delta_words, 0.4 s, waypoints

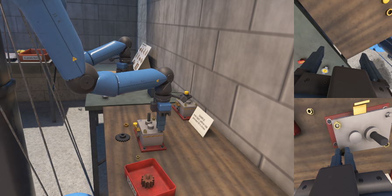R 77 422 764, 0 100 0, -22 0 98, 12. L -113 347 1131, 0 100 0, -53 0 -85, 94. Base. Camera 517, 2 36 93, 100 -4 0

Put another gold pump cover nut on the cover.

R down 4 close 12 B500500500
